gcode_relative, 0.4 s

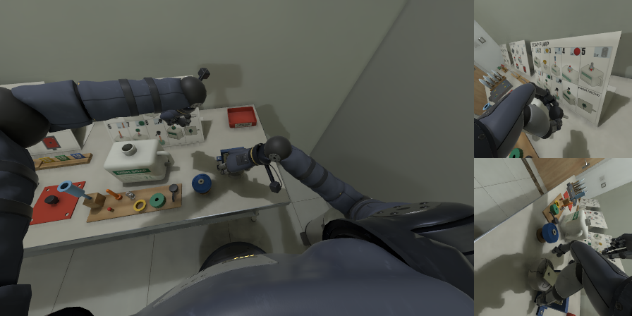R 424 -102 893, 42 -4 -91, 10 99 0, 94, tips 15 -8 124, 24 101 126, 6 102 126, -10 40 66, -22 39 60. L 615 56 1002, 20 -5 -98, -59 -81 -8, 24, tips 16 -27 124, 24 -66 125, 6 -65 125, -10 -43 56, -22 -41 51. Base. Head -16 55. Camera 120 -19 1415, 55 -16 -82, -27 -96 0

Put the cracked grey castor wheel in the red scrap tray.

T1 G91 G1 X12.3 Y-0.8 Z-26.7 A0.0 B0.0 C0.0 S94.4
T2 G91 G1 X29.2 Y26.5 Z0.4 A0.1 B-1.3 C0.0 S8.7
